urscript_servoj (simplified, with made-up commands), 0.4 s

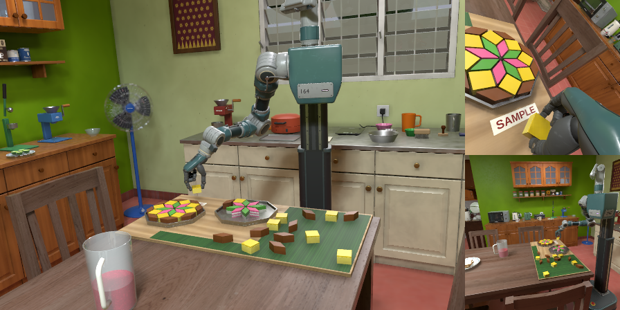R joints -41 15 37 122 9 -68 48, 206 -469 820, -2 5 -100, 42 -90 -5, 21, tips 15 20 125, 16 68 125, 6 43 71, -10 40 63, -21 39 57. Torso joints 781. Base. Camera 1658 109 1302, -94 -27 -22, -26 96 -6
servoj([-0.7181, 0.2577, 0.6444, 2.1305, 0.1495, -1.1915, 0.8418])
rq_move(200)
set_thumb([0.015, 0.020, 0.125])
set_index([0.016, 0.068, 0.125])
set_middle([0.006, 0.043, 0.071])
set_ring([-0.010, 0.040, 0.063])
set_little([-0.021, 0.039, 0.057])
set_torso([0.781])
set_base([0.000, 0.000, 0.0000])

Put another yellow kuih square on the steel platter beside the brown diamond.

servoj([-0.5587, 0.3201, 0.4798, 2.2134, 0.1457, -1.4757, 0.8809])
rq_move(242)
set_thumb([0.015, 0.024, 0.124])
set_index([0.016, 0.066, 0.125])
set_middle([0.006, 0.043, 0.070])
set_little([-0.021, 0.040, 0.057])
set_base([0.000, 0.000, 0.0001])
